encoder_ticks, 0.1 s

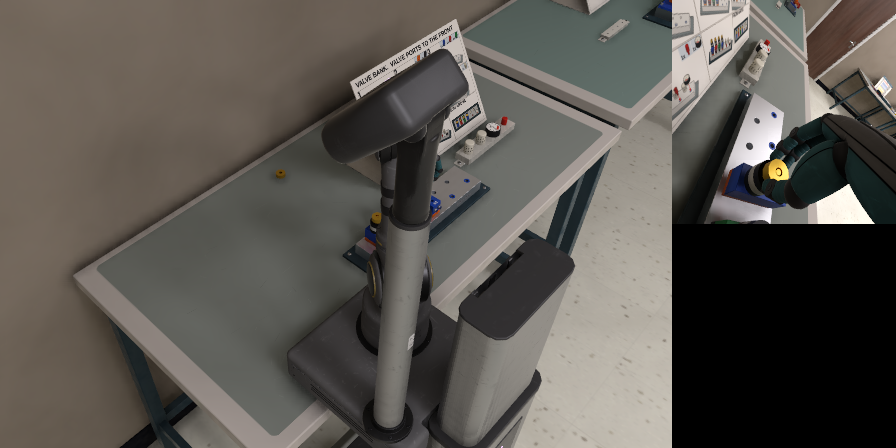R joints 36 13 -10 120 -50 41 102, 273 -349 119, 0 0 -100, -35 -94 0, 18, tips 12 23 104, 20 53 105, 5 55 105. Torso joints 585. Base. Camera -400 639 1173, 49 -50 -71, -72 -69 0
2459,2198,1929,3412,1477,2519,3205,18,12,23,104,20,53,105,5,55,105,585,0,0,2048

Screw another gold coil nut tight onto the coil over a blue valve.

2449,2224,1929,3375,1511,2580,3252,2,17,55,89,17,38,99,4,40,98,585,0,0,2048
